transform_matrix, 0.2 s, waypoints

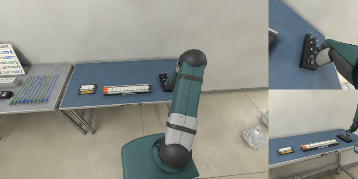R 591 -254 920, 11 -5 -99, 88 -45 12, 0, tips 15 37 125, 16 58 125, 7 44 71. Base. Camera 13 159 1713, 60 -12 -79, -19 -98 0
matrix: 0.454 0.884 0.108 0.591 0.891 -0.451 -0.055 -0.254 0.000 0.121 -0.993 0.920; gripper: 0.000; thumb: 0.015 0.037 0.125; index: 0.016 0.058 0.125; middle: 0.007 0.044 0.071
base: 0.000 0.000 0.000

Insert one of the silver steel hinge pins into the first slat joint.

matrix: 0.382 0.919 0.095 0.592 0.922 -0.373 -0.105 -0.243 -0.061 0.127 -0.990 0.953; thumb: 0.016 0.045 0.123; index: 0.017 0.052 0.123; middle: 0.007 0.044 0.066
base: 0.000 0.000 -0.001
